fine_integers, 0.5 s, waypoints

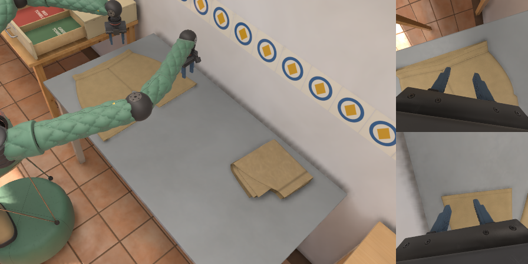R 1033 -226 134, -1 -11 -99, -99 -17 3, 52. L 871 204 135, -1 0 -100, 89 -46 -1, 52. Base. Camera 103 -1229 1389, 45 42 -79, 76 -65 9
103334,-22553,13427,23312,-19658,888,5210,87133,20409,13452,-26826,-16296,85,5242,0,0,0

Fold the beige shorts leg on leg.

110415,-20133,7173,22789,-21562,24,5210,95433,22854,7122,-21609,-22794,-18,5242,11,12,-3
